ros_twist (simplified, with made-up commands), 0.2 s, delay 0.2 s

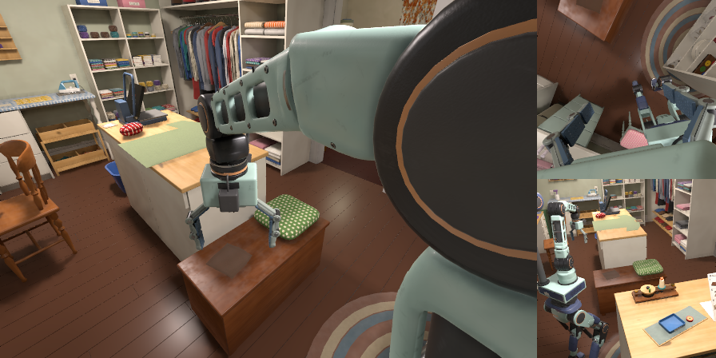R 391 183 290, 0 0 -100, 0 -100 0, 138. Base. Camera 9 131 684, 85 -4 -52, -4 -100 0

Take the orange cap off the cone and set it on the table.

twist: {linear: {x: 0.000, y: 0.000, z: 0.000}, angular: {x: 0.00, y: 0.00, z: 0.00}}
gripper: {position: 0.138}
cmd_vel: {linear: {x: 0.120, y: 0.089}, angular: {z: -0.40}}
